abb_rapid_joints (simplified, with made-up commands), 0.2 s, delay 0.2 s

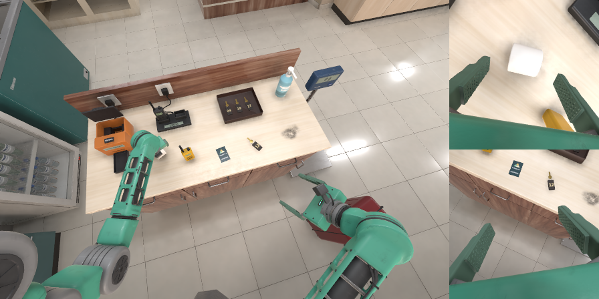R joints 2 -28 62 73 78 -117 131, 457 -98 294, 16 62 -77, 98 0 20, 104. L joints 35 -35 37 85 12 -88 73, 282 497 82, 6 32 -95, 98 -18 0, 104. Torso joints 559. Base. Camera 245 35 877, 30 23 -93, 61 -79 0
T_ROB_R: MoveAbsJ [1.7,-27.6,62.0,72.6,78.0,-116.7,131.1], v10, fine, tool0;
T_ROB_R: g_MoveTo 104.0;
T_ROB_L: MoveAbsJ [34.6,-34.7,36.8,84.9,12.2,-87.9,73.1], v10, fine, tool0;
T_ROB_L: g_MoveTo 104.0;
Set_torso [559.1];
Set_base [0.0,0.0,0.0];

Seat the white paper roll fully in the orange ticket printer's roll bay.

T_ROB_L: MoveAbsJ [34.7,-33.3,36.0,83.2,11.1,-86.5,72.4], v40, fine, tool0;
T_ROB_L: g_MoveTo 81.0;
Set_base [0.0,0.1,0.0];
